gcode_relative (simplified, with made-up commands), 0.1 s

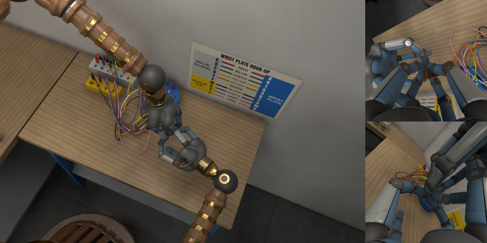R 595 -83 190, 12 98 -17, 99 -12 0, 9, tips 0 -15 162, 121 0 175, -2 14 162, -115 0 177. L 595 -86 215, -3 -20 -98, -61 78 -14, 7, tips 0 14 179, 13 -1 178, 0 -13 179, -14 0 179. Base. Camera 214 -379 1243, 39 23 -89, 59 -81 5

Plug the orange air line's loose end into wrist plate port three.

T1 G91 G1 X0.0 Y0.0 Z0.0 A0.0 B0.0 C0.0 S12.1
T1 M100 (thumb) 0.0 -1.8 -0.3
T1 M100 (middle) -0.2 0.9 -0.1
T2 G91 G1 X0.0 Y0.0 Z0.0 A0.0 B0.0 C0.0 S0.0
